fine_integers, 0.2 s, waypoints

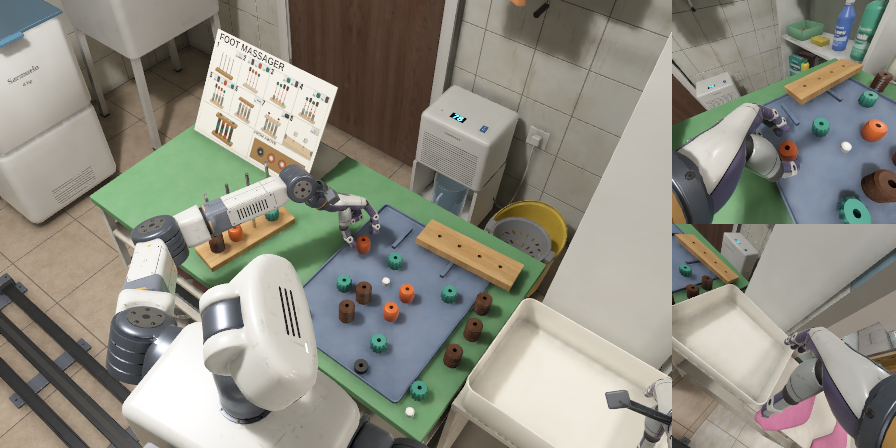R 354 -518 272, 0 0 -100, 100 0 0, 96, tips 15 -12 123, 21 106 124, 4 106 125, -13 107 122, -28 104 102. L 641 111 58, -18 -46 -87, -93 38 -1, 48, tips 15 -15 125, 24 -78 126, 6 -79 126, -10 -40 66, -21 -39 60. Base. Camera -203 -269 1186, 57 31 -76, 48 -88 0
35423,-51802,27191,22210,22218,4,9600,1493,-1201,12307,2112,10563,12425,394,10631,12533,-1255,10666,12163,-2813,10435,10223,64139,11133,5840,14933,-22301,4036,4847,1529,-1503,12472,2382,-7845,12568,588,-7855,12594,-982,-4029,6594,-2107,-3916,5968,0,0,0

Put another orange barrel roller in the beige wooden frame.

35434,-51792,27194,22206,22221,-1,9600,1492,-1200,12307,2112,10562,12425,393,10631,12533,-1256,10666,12164,-2814,10435,10224,64174,11171,3756,14932,-22292,4019,3070,1536,-2369,12474,2382,-6836,12569,585,-6783,12592,-982,-4099,6536,-2077,-3920,5983,-2,-31,2
